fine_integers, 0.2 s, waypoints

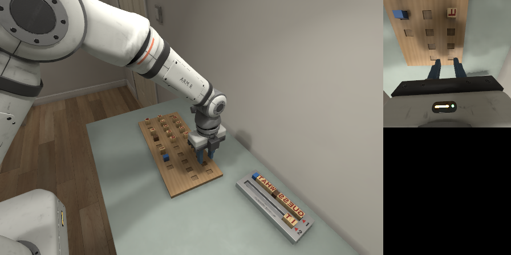R 617 71 923, 1 -1 -100, 100 1 1, 32. Base. Camera 360 -267 1417, 39 65 -65, 87 -50 1
61714,7106,92329,22078,22218,29,3185,0,0,0

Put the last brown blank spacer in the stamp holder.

59625,12418,92288,22228,22110,107,3185,-23,2,-1
